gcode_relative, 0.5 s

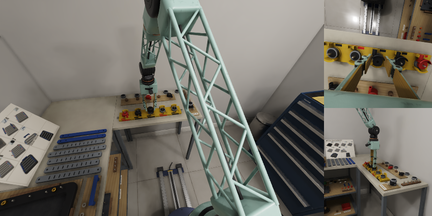R 829 160 85, 0 0 -100, 1 100 0, 51. Base. Camera 62 196 780, 72 -13 -68, -17 -99 0

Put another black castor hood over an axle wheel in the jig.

G91 G1 X0.0 Y0.0 Z-11.8 A0.0 B0.0 C0.0 S41.8
